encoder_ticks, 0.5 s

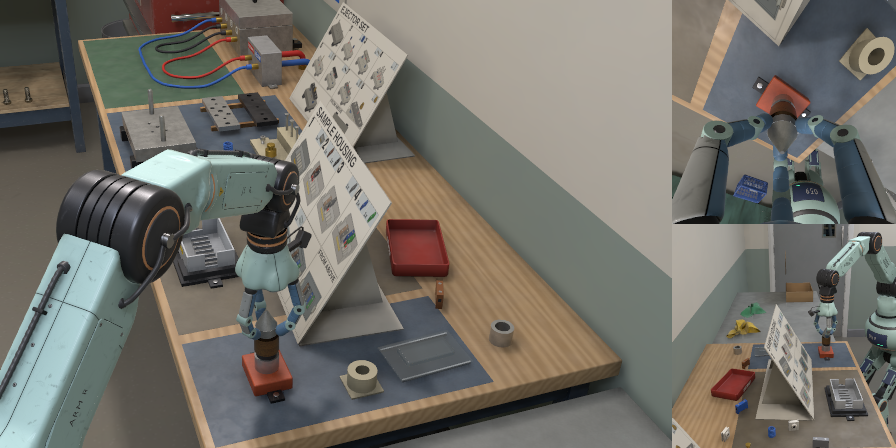R joints -11 30 74 -2 66 132, 554 111 958, -1 0 -100, -51 -86 0, 29, tips 0 -23 146, 15 14 146, -23 8 146. Torso joints 215. Base. Camera -271 -553 1784, 71 47 -52, 57 -82 3
1919,2394,2893,2023,2797,3555,29,0,-23,146,15,14,146,-23,8,146,215,0,0,2048

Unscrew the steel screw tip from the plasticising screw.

1919,2393,2895,2023,2797,3292,15,0,-1,135,-5,-8,129,11,-1,127,215,0,0,2048
